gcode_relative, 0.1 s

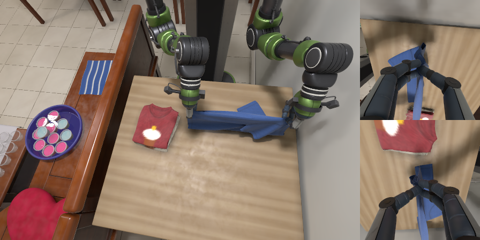R 465 8 928, 0 0 -100, -100 -5 0, 0, tips 0 -5 141, 12 6 144, -12 6 144. L 447 344 930, 0 0 -100, 100 3 0, 0, tips 0 5 141, 12 -6 144, -12 -6 144. Camera 754 80 1559, -35 -15 -92, -20 98 -9

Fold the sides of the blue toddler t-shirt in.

T1 G91 G1 X-0.3 Y0.4 Z0.3
